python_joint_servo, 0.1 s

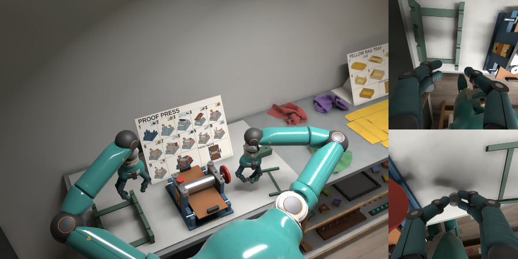R joints 134 105 -94 133 -71 87 -14, 369 -305 80, 0 0 -100, -37 -93 0, 14, tips 0 -15 144, 12 16 146, -12 15 146. L joints 133 70 -67 102 -62 108 -28, 448 168 221, -1 1 -100, -12 -99 0, 42, tips 0 30 145, 12 -29 147, -12 -29 147. Torso joints 376. Base. Camera -372 443 1177, 65 -42 -63, -54 -84 0
right.servo_j([2.341, 1.825, -1.636, 2.315, -1.235, 1.527, -0.240])
right.gripper.move(0.014)
right.move_thumb(0.000, -0.015, 0.144)
right.move_index(0.012, 0.016, 0.146)
right.move_middle(-0.012, 0.015, 0.146)
left.servo_j([2.323, 1.220, -1.174, 1.787, -1.090, 1.893, -0.492])
left.gripper.move(0.042)
left.move_thumb(0.000, 0.030, 0.145)
left.move_index(0.012, -0.029, 0.147)
left.move_middle(-0.012, -0.029, 0.147)
torso.move(0.376)
base.move(0.000, 0.000, 0.000)

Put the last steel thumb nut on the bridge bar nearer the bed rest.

right.servo_j([2.423, 1.811, -1.638, 2.293, -1.183, 1.585, -0.586])
right.gripper.move(0.000)
right.move_thumb(0.000, 0.009, 0.131)
right.move_index(0.012, -0.005, 0.136)
right.move_middle(-0.012, -0.005, 0.137)
